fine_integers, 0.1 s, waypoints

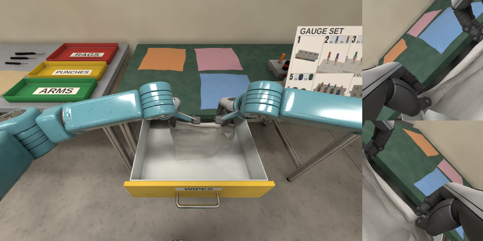R 515 -144 897, 0 1 -100, 100 9 0, 0, tips 13 45 122, 24 51 125, 3 55 125. L 516 26 897, 1 0 -100, -100 8 -1, 0, tips 15 -42 123, 18 -56 125, 4 -54 124. Base. Head 0 49. Camera 166 0 1310, 66 0 -75, 0 -100 0
51536,-14385,89728,-21129,-23228,-115,0,1299,4467,12220,2427,5093,12467,345,5496,12460,51578,2584,89683,-21217,23087,-145,0,1544,-4243,12270,1831,-5597,12472,433,-5380,12354,0,0,0,11,8511

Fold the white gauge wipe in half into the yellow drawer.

51525,-14404,95155,-21080,-23308,-155,0,1804,6646,11169,1968,3529,11719,449,4759,12098,51584,2609,95114,-21060,23189,-75,141,1885,-6543,11168,1962,-3936,11734,473,-4876,12103,-1,0,0,-71,8511
